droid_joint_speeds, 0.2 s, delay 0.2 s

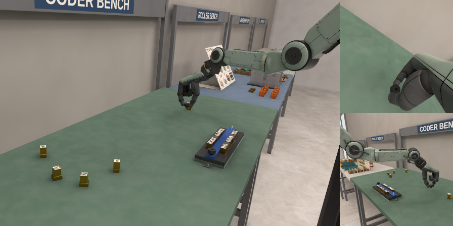R joints 85 33 54 12 -50 -20, 193 -697 930, 0 -1 -100, 35 -94 1, 8, tips 20 38 148, 21 77 150, 8 53 82, -13 49 73. Torso joints 825. Base. Camera 1103 350 1323, -59 -75 -31, -80 59 9

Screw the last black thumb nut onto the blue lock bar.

[0.23, -0.52, 0.84, 0.66, -0.76, -1.22, 1.00, 0.000, -0.005, 0.005, 0.003, 0.005, 0.005, 0.000, 0.005, -0.008, 0.000, 0.004, -0.010, 0.000, 0.000, 0.000, 0.00]
